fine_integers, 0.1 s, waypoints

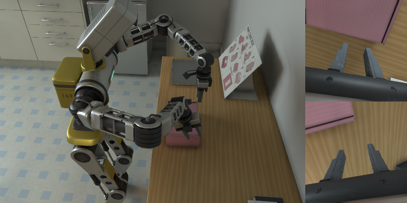R 479 -105 150, 37 4 -93, 93 3 37, 45. L 509 119 178, -4 -12 -99, -2 99 -12, 32. Base. Camera 377 -956 1140, -7 73 -68, 100 9 -1
47950,-10498,14993,19903,20673,4260,4478,50901,11874,17776,281,-30943,1912,3213,0,0,0

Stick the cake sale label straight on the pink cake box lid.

50849,-15195,15434,19155,20078,5442,3878,48950,12014,18086,556,-31404,187,3214,37,-1,0
